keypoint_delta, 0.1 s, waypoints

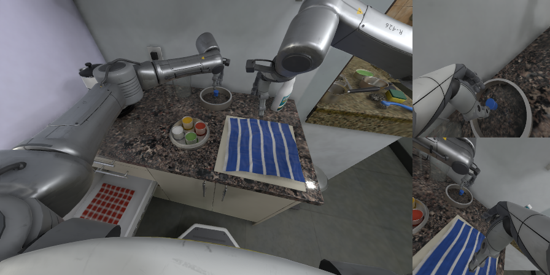R 177 292 398, 0 100 0, 13 0 99, 104, tips 9 -10 133, 25 112 135, 7 113 135, -11 113 131. L 59 397 699, 0 100 0, -37 0 -93, 44, tips 14 -21 134, 25 -81 135, 7 -81 135, -11 -81 131. Base. Camera 1379, 0 77 63, 100 0 0

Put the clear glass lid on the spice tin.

R500500501 L500506500502500504498500496t500499500i500501500m500502500r500502500
